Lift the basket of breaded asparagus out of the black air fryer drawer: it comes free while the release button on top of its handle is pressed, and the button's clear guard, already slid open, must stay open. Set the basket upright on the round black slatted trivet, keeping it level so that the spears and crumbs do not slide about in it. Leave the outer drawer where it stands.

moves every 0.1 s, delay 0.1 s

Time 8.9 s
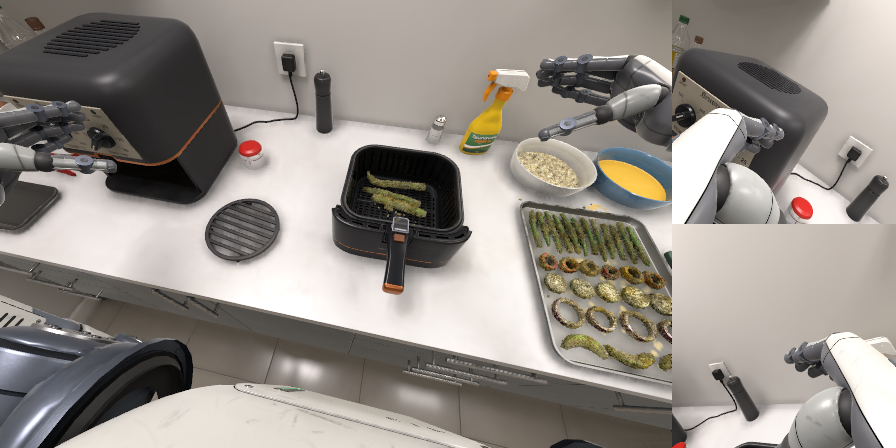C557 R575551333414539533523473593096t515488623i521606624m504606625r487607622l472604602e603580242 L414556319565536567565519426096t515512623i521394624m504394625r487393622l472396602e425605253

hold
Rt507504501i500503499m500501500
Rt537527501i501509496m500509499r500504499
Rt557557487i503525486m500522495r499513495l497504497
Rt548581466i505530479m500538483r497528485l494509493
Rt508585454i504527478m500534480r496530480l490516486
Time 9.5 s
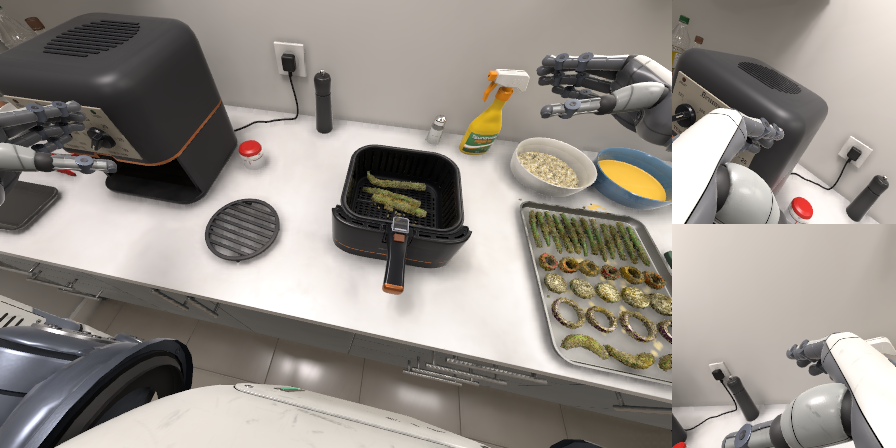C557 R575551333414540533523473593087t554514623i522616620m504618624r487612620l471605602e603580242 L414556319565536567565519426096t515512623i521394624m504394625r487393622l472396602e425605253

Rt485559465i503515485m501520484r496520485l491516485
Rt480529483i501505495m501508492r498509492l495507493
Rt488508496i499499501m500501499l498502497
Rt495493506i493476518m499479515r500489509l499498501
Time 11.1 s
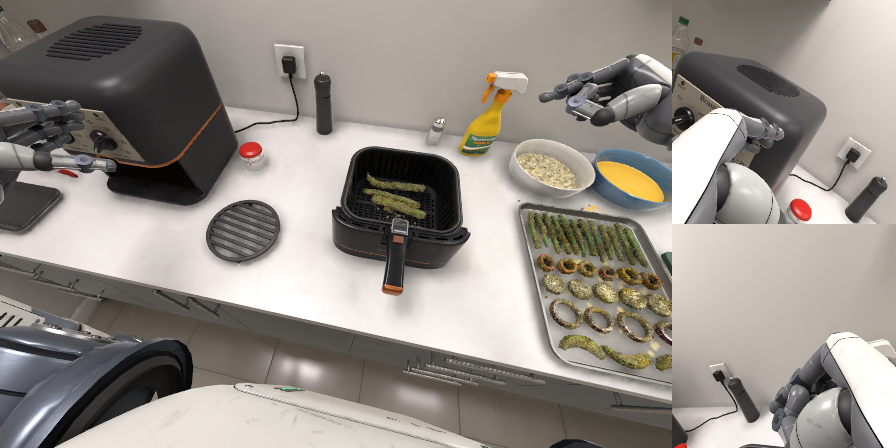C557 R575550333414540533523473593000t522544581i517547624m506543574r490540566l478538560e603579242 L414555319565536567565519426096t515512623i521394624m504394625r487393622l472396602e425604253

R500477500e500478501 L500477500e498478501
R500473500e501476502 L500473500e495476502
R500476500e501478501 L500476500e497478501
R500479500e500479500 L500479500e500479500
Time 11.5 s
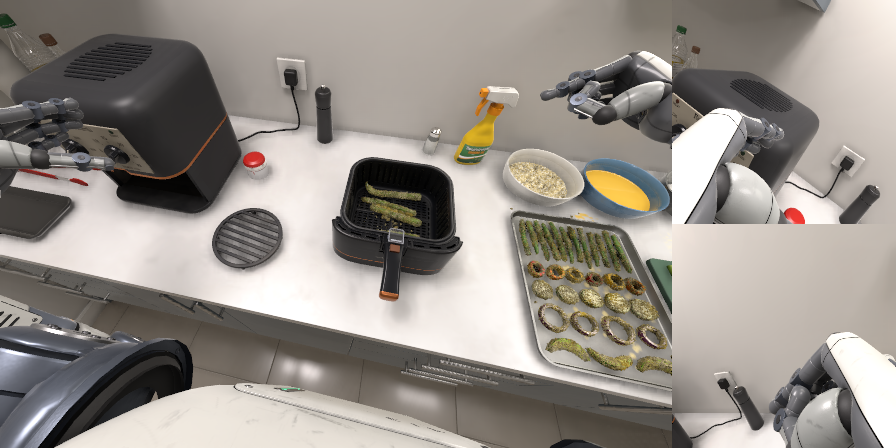C557 R575549333414540533523473593000t521544580i517547624m506543574r490540566l478538560e603579242 L414554319565536567565519426096t515512623i521394624m504394625r487393622l472396602e424604254

R500479500e500479500 L500479500e500479500
R500479500e500479500 L500480500e500479499
R500480500e500480500 L500480500e500480499
R500481500e500481500 L500481500e501480500
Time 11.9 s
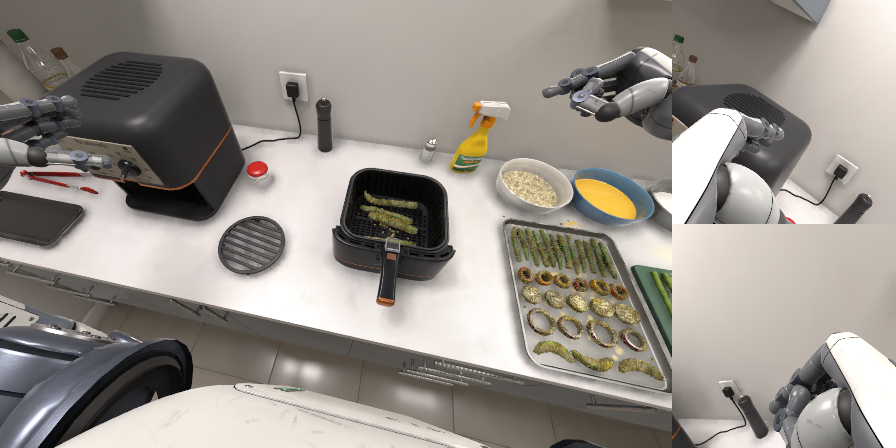C557 R575549333414540533523473593000t521544580i517547624m506543574r490540566l478538560e603579242 L414554319565536567565519426096t515512623i521394624m504394625r487393622l472396602e423604254

R500480500e500480500 L500480500e500480501
R500481500e500480500 L500480500e500480500
R500479500e500479500 L500479500e500479500
R500479500e500479500 L500479500e500479500
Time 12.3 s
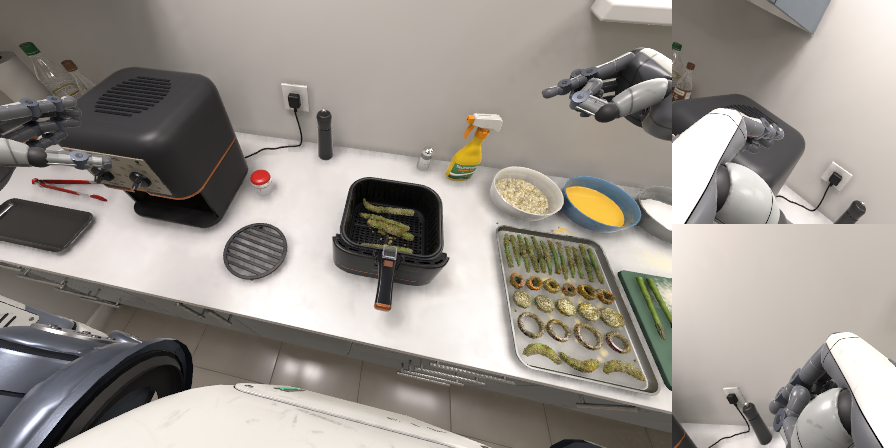C557 R575549333414540533523473593000t521544580i517547624m506543574r490540566l478538560e603579242 L414554319565536567565519426096t515512623i521394624m504394625r487393622l472396602e423604254

R500478500e500479500 L500479500e500479500
R500481500e500480500 L500481500e501480500
R500482500e500481500 L500481500e501481500
R500481500e500481500 L500481500e501481500
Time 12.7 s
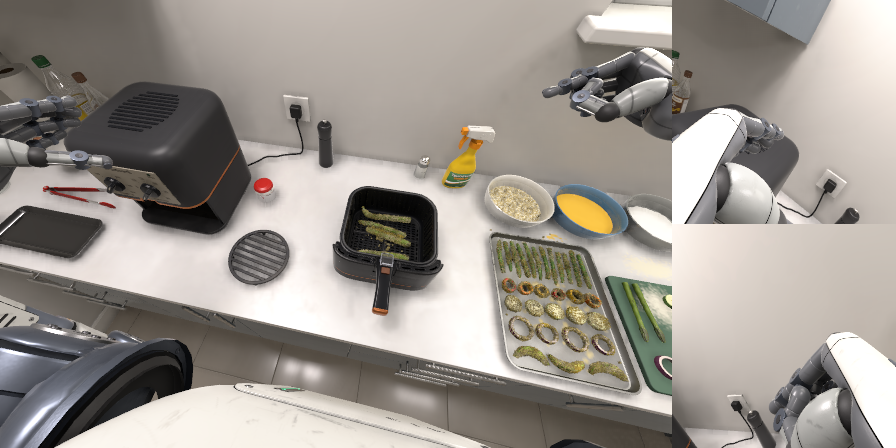C557 R575549333414540533523473593000t521544580i517547624m506543574r490540566l478538560e603578242 L414554319565536567565519426096t515512623i521394624m504394625r487393622l472396602e423602254

R500480500e500480500 L500480500e500480500
R500480500e500480500 L500480500e501480499
R500479500e500479500 L500479500e500479500
R500479500e500480500 L500480500e500480500
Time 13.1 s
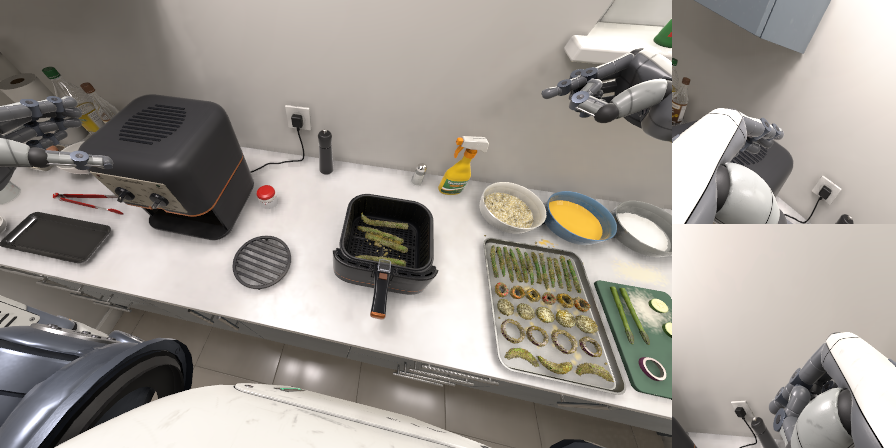C557 R575549333414540533523473593000t521544580i517547624m506543574r490540566l478538560e603579242 L414554319565536567565519426096t515512623i521394624m504394625r487393622l472396602e424604254

R500481500e500481500 L500481500e501481500
R500486500e499483498 L500485500e505483498
R500491500e498488498 L500490500e506488498
R500495500
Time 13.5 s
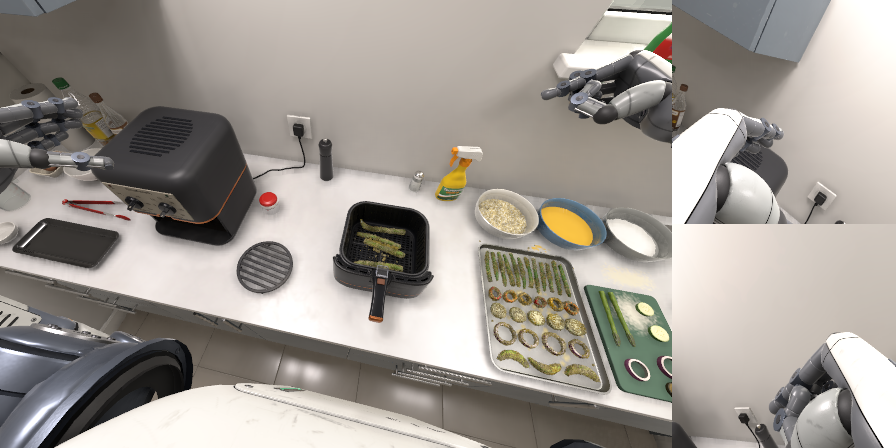C557 R575549333414540533523473593000t521544580i517547624m506543574r490540566l478538560e603578242 L414554319565536567565519426096t515512623i521394624m504394625r487393622l472396602e424603254

R500499500
hold
hold
R499498500499499502500 L505499503500501499500t500497501i500503501m500503500r500504500l500502501
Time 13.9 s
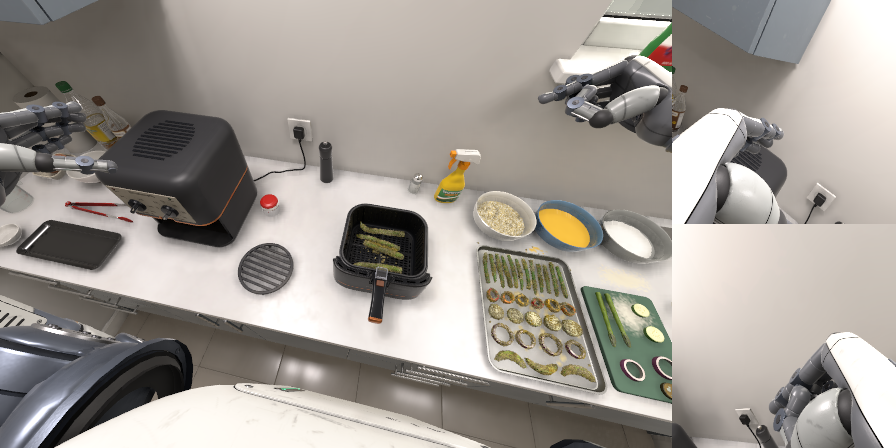C557 R575551333414539533523473593000t521544580i517547624m506543574r490540566l478538560e603580242 L414556319565536567565519426096t515512623i521394624m504394625r487393622l472396602e425605253

R497498499498498505500 L510499507501503499500t500496501i500505501m500505500r500505500l500503502
R494497499496498508500 L515499512501505498500t500495501m500505500r500505500
R492496498494497510500 L519499516501506498500t500496501i500503500m500501500r500504500l500502501
R490494497493496513500 L524499519501508497500t500488502i500506501m500503500l500503501
